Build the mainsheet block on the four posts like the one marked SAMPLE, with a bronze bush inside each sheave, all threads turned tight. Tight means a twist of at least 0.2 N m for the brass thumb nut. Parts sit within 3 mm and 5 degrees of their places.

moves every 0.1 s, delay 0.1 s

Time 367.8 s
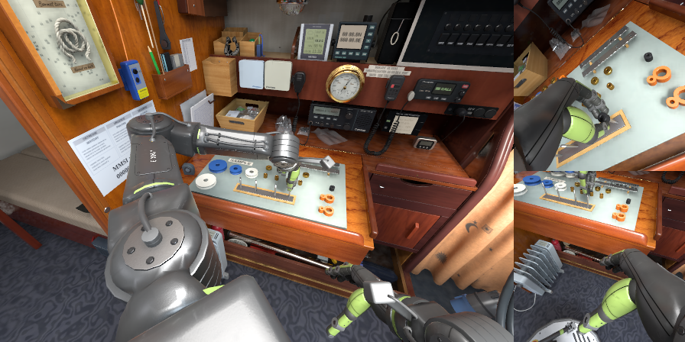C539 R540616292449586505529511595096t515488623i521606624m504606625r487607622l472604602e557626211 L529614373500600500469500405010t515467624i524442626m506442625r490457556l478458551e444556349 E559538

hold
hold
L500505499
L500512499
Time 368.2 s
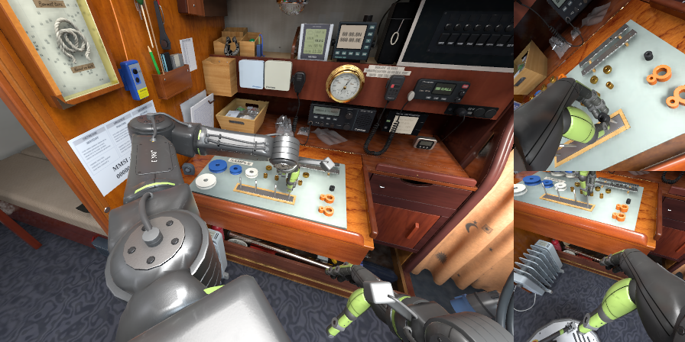C539 R540616292449586505529511595096t515488623i521606624m504606625r487607622l472604602e557626211 L529614373501600500469500405010t515467624i524442626m506442625r490457556l478458551e445556349 E559538

L500517499
L500518499
L500517499
L500513498
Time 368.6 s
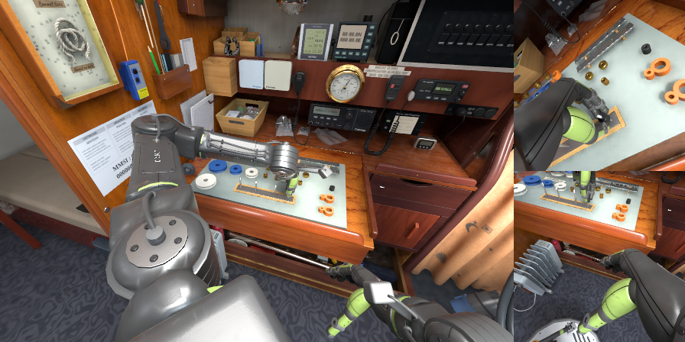C539 R540616292449586505529511595096t515488623i521606624m504606625r487607622l472604602e557626211 L529622373500600500469500405010t515467624i524442626m506442625r490457556l478458551e446557350 E559538

L500506498
L500501499
hold
hold
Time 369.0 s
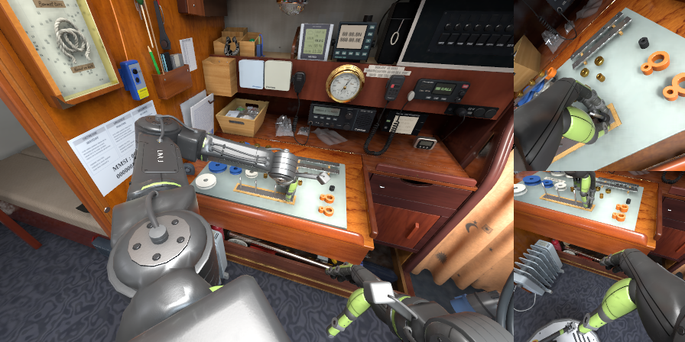C539 R540616292449586505529511595096t515488623i521606624m504606625r487607622l472604602e557626211 L529625373501600500469500405010t515467624i524442626m506442625r490457556l478458551e446558350 E559538

hold
hold
L501500499
hold
hold
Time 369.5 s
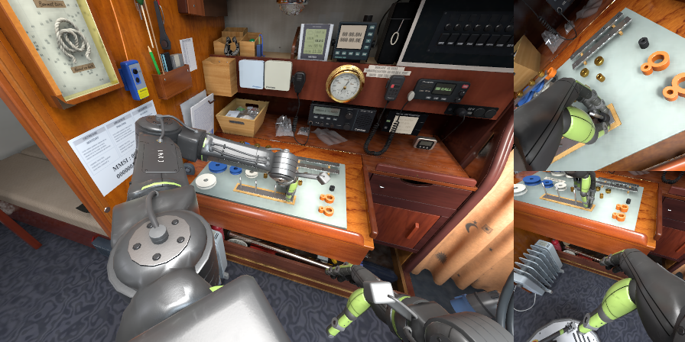C539 R540616292449586505529511595096t515488623i521606624m504606625r487607622l472604602e557626211 L529625373501600500469500405010t515467624i524442626m506442625r490457556l478458551e447558350 E559538

Lt502493498i499505498m500502499
Lt501498500i500502500m500501500
Lt500501500i500499500m500499500
L500499499t500503500i500497500m500497500
Lt500505500i500495500m500494500
Lt500515500i501485499m500482500r500501502l501502502
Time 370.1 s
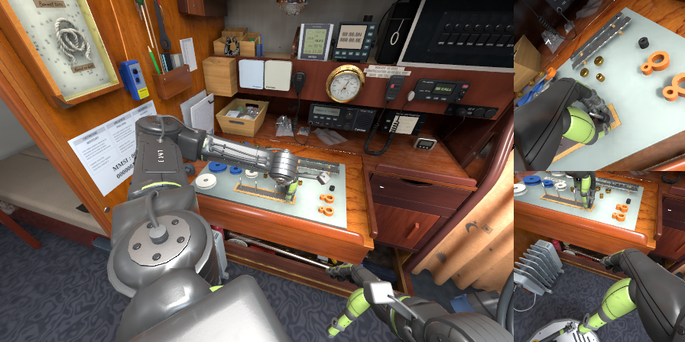C539 R540616292449586505529511595096t515488623i521606624m504606625r487607622l472604602e557626211 L529625373501600500469500405016t515470624i524439626m506439625r490457556l478458551e447558350 E559538

Lt500511500i499485500m500485500r500502506l500501503
Li499489500m500491500r500501505l501502506
Li499496500r500501503l500500504
Lr500500502l500500502
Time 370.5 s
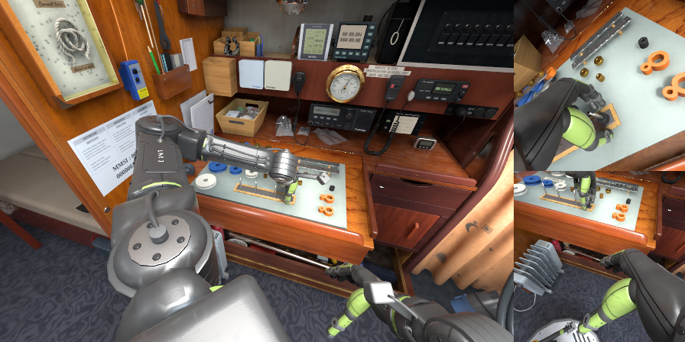C539 R540616292449586505529511595096t515488623i521606624m504606625r487607622l472604602e557626211 L529625373501600500469500405040t515481624i524425626m506425625r490459561l478460556e446558350 E559538

Lr500500502l500500502
Lr500500502
L500497500r500500502
L500489499r500500502l500500501
L500479499r500500502
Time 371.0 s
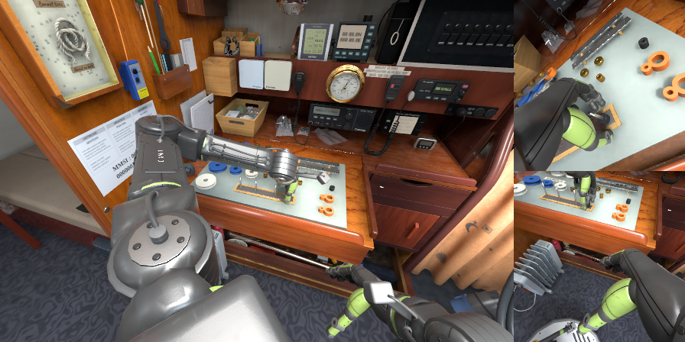C539 R540616292449586505529511595096t515488623i521606624m504606625r487607622l472604602e557626211 L529624373500600500469500405041t515481624i524425625m506426625r490459564l478460558e446557350 E559538

L500471499l501500501
L501467499500503500500r500501501
L505473497500513500500l501501501
L509482494500525500500i500501500
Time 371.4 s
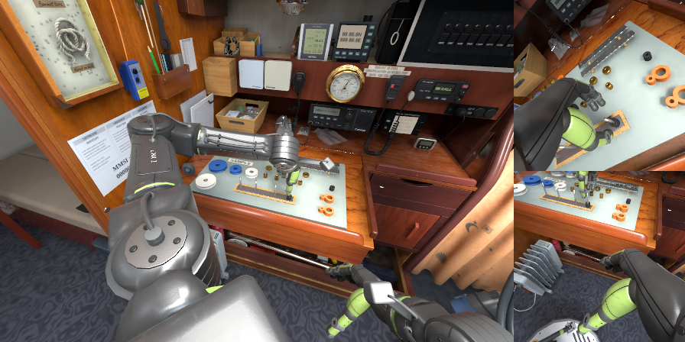C539 R540616292449586505529511595096t515488623i521606624m504606625r487607622l472604602e557626211 L530612373501600500462500408041t515481624i524425625m506426625r490460566l479461559e443556349 E559538

L513489492500534500500
L516493492500538500500
L517496491500541500500
L517498491500543499500
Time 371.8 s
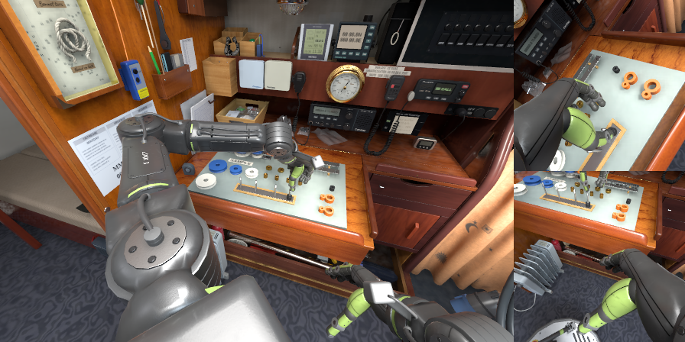C539 R540616292449586505529511595096t515488623i521606624m504606625r487607622l472604602e557626211 L536609369500600500419500441040t515481624i524426625m506426625r490460566l479461560e441556347 E559538

L517498491500543499500
L517499492501543499500
Re499500501 L516501492501544500500e522496510
L516501492500545500500
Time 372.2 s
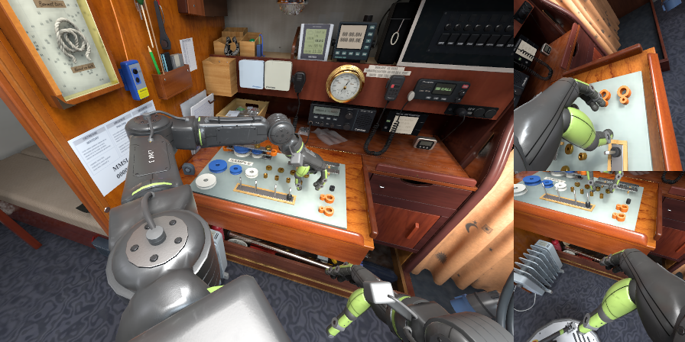C539 R540616292449586505529511595096t515488623i521606624m504606625r487607622l472604602e557626211 L543609366500600500400500500040t515481624i524426625m506426625r490460566l479461560e447556350 E559538

L517500491500546499500
L516504489500548500500
L516505490500549500500
L517505491500549499500
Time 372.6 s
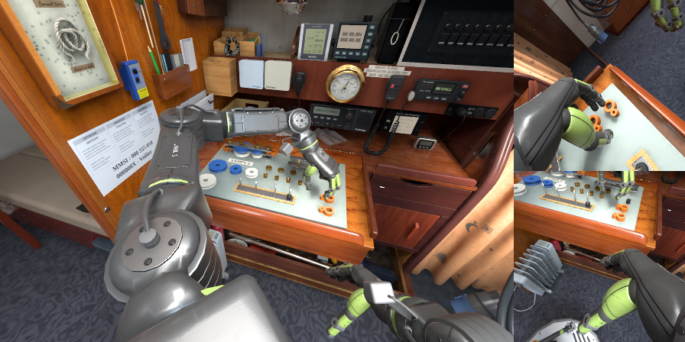C539 R540616292449586505529511595096t515488623i521606624m504606625r487607622l472604602e557626211 L550611363500600500424500565040t515481624i524426625m506426625r490460566l479461560e465555355 E559538

L516507491500547499500e557503503
L515509491501545500500e557502500
L513510492501543500500e554504495
L511512493501541500500e551507492
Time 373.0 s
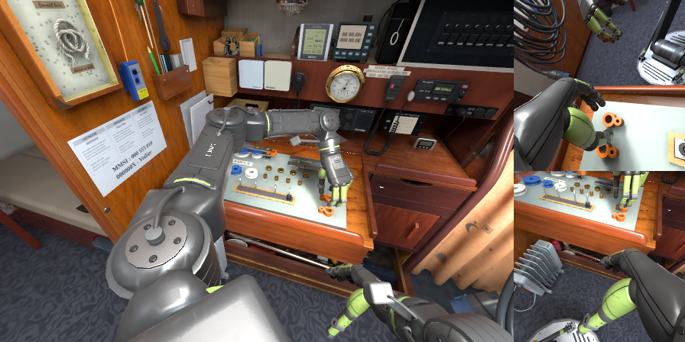C539 R540616292449586505529511595096t515488623i521606624m504606625r487607622l472604602e556626211 L557615360501600500481500598040t515481624i524426625m506426625r490460566l479461560e489556355 E559538

L507514495500537500500e544507490
L504516496500534500500
L502512498501524500500
L501505498501511500500
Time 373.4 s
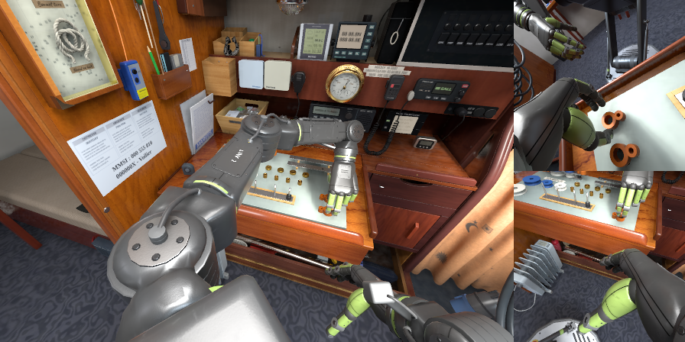C539 R539616292449586505529511595096t515488623i521606624m504606625r487607622l472604602e556626211 L559621358500600500529500596040t515481624i524426625m506426625r490460566l479461560e504559352 E559538

hold
hold
hold
hold
L500502499
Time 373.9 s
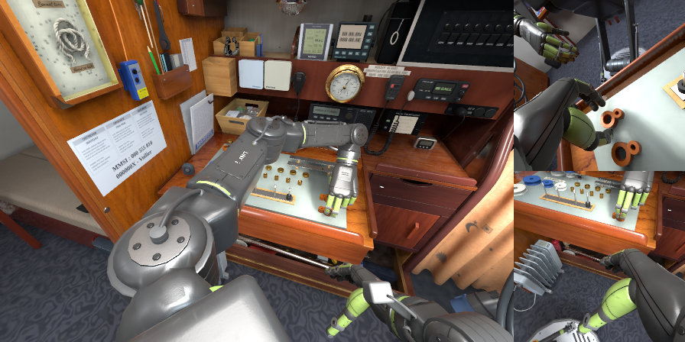C539 R539616292449586505529511595096t515488623i521606624m504606625r487607622l472604602e556626211 L559622358501600500531500595040t515481624i524426625m506426625r490460566l479461560e505559351 E559538

L500506499
L500510499
L500510498
L500506498
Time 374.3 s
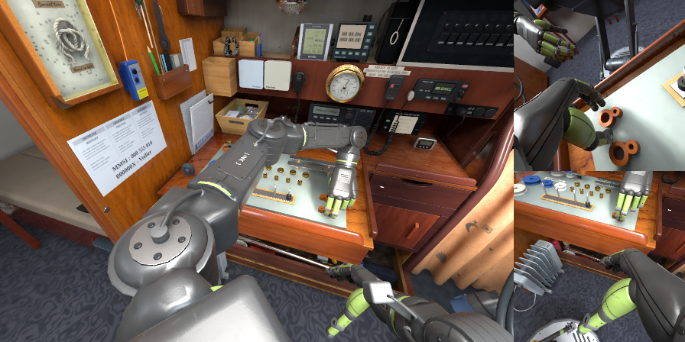C539 R539616292449586505529511595096t515488623i521606624m504606625r487607622l472604602e556626211 L560625358501600500531500595040t515481624i524426625m506426625r490460566l479461560e505561351 E559538

hold
hold
Lt500495500i500505500m500505500
hold
Lt500495500i500505500m500505500
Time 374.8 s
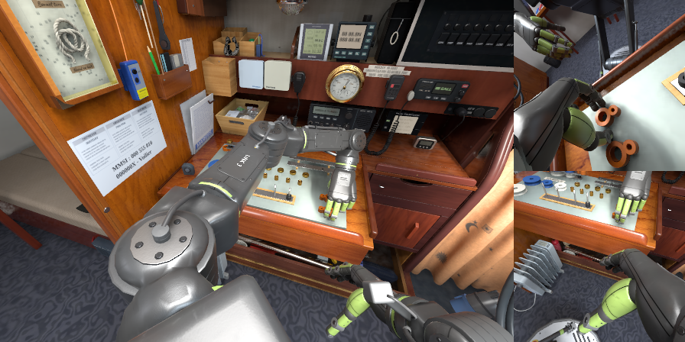C539 R539616292449586505529511595096t515488623i521606624m504606625r487607622l472604602e556626211 L560626358501600500531500595036t515479624i524428625m506428625r490460566l479461560e506562351 E559538

Lt500496500i500505500m500505500
Lt500496500i500505500m500505500
Lt500496500i500503500m500505500
Lt500501500i499500500m500505500
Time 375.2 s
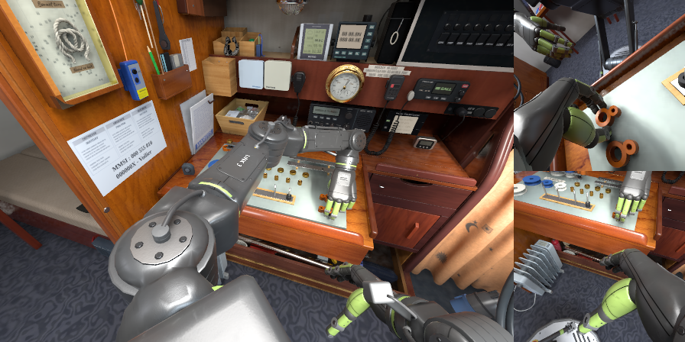C539 R539616292449586505529511595096t515488623i521606624m504606625r487607622l472604602e556626211 L560626358501600500531500595027t515475625i524433626m506434625r490460566l479461560e506562351 E559538

Lt500495499i499503499m500501499
Lt501489497i499506498m500503498r500499498l500499498
Lt501487497r500500497l501500497
Lm500504499
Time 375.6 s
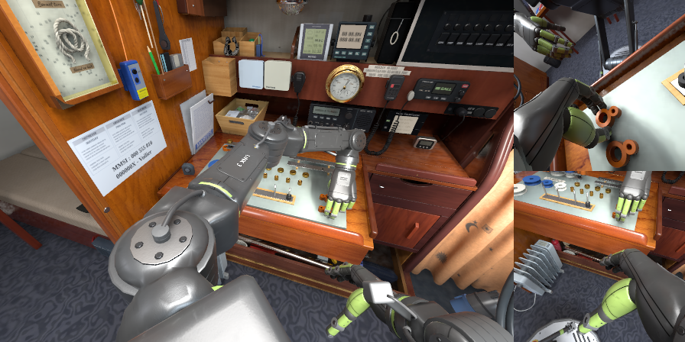C539 R539616292449586505529511595096t515488623i521606624m504606625r487607622l472604602e556626211 L560626358501600500531500595025t515475624i524434625m506435625r490460565l479461559e506562351 E559538

Li499506499r500500497l501500497
Li499507499r500500497
Lm499505498l500500498
Lr500500497l500500498
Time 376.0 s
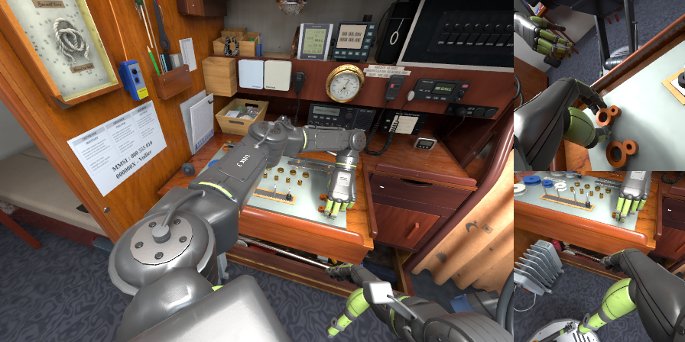C539 R539616292449586505529511595096t515488623i521606624m504606625r487607622l472604602e556626211 L560626358501600500531500595025t515474624i524434626m506435625r490460561l479461555e506562351 E559538

Lt501488497i499507498l500500498
Lr500499497l500499498
L499494499l500499498
L499485499t501488497i499508498
L494475501500493500500t501487497r499499498l500499499
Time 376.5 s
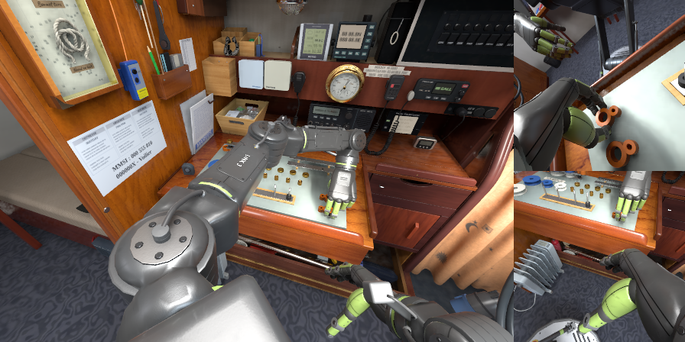C539 R539616292449586505529511595096t515488623i521606624m504606625r487607622l472604602e556626211 L559625358501600500531500595024t515474624i524434626m506436625r490459558l479460552e505561351 E559538

L484470505500480500500l500499499e466485511
L472473509500470500500e447486514
L464479512500464500500t502486496i499509497m500505498r500498499l500499499e437492511
L461485513500461500500e432496505
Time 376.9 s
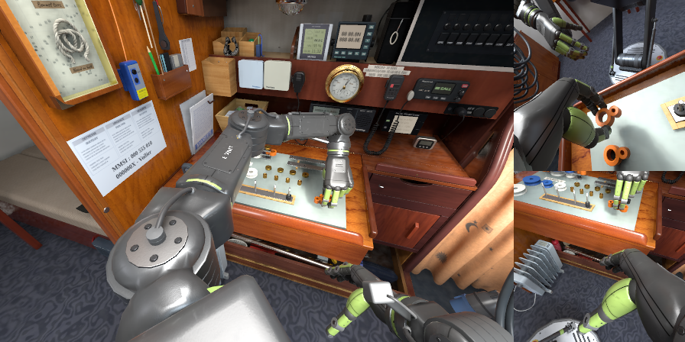C539 R539616292449586505529511595096t515488623i521606624m504606625r487607622l472604602e556626211 L551614362500600501499499600024t515474624i524434626m506436625r490459556l478459551e484555356 E559538

L460488514500458499500e429498499
L460491514499456500500e428500491
L459492514499454500500e429502484
L459494514500453500500
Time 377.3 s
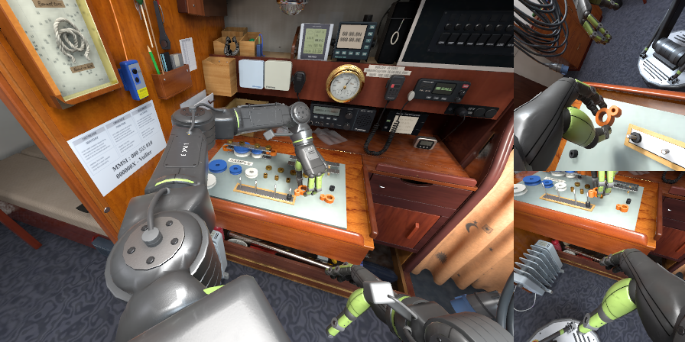C539 R540616292449586505529511595096t515488623i521606624m504606625r487607622l472604602e557626211 L535610368501600500440500580024t515473624i524434625m506436625r490457556l478458551e454555353 E559538

L459495514500452500500
L459495515500451500500
L459496514500451500500e448507464
L459497514499451500500e455506464
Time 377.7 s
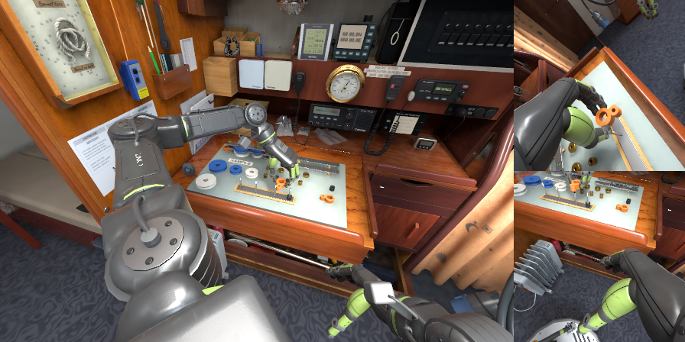C539 R540616292449586505529511595096t515488623i521606624m504606625r487607622l472604602e557626211 L517608375501600501402500520024t515473624i524434625m506436625r490457556l478458551e429557339 E559538

L459498515499452500500e463502466
L459500515500453500500e469496468
L460501514500455500500e475494470
L461501514500457500500e482495477
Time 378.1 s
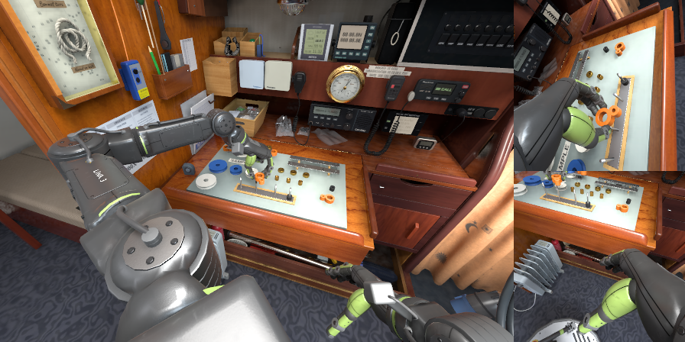C539 R540616292449586505529511595096t515488623i521606624m504606625r487607622l472604602e557626211 L497608382501600500416501445024t515473624i524434625m506436625r490457556l478458551e415557325 E559538

L461502515500459500500e486497482
L467505513500462500500e492499489
L477506510500465500500e497500497
L487505505500475500500e501500502
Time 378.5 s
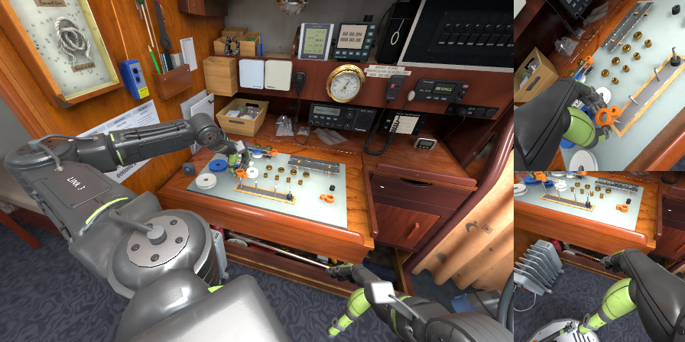C539 R540615292449586506529511595096t515488623i521606624m504606625r487607622l472604602e557626212 L484610388501600501454501411024t515473624i524434625m506436625r490457556l478458551e411556320 E559538

L495502502500488500500e501500503
Le502501501
L501499499500500501500
hold
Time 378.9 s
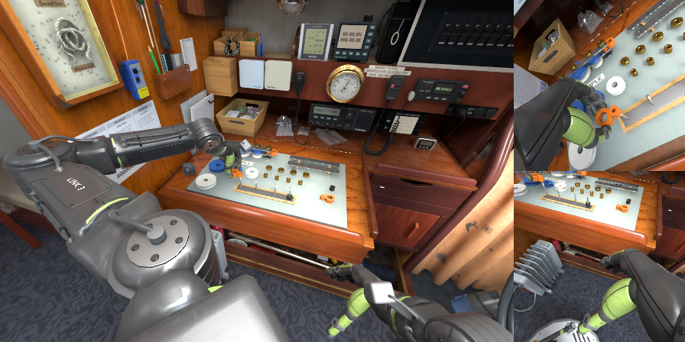C539 R540616292449586506529511595096t515488623i521606624m504606625r487607622l472604602e557626211 L481611389501600501469501405024t515473624i524434625m506436625r490457556l478458551e411556320 E559538

hold
Lt502486497i498510498m501504499
hold
L502499499
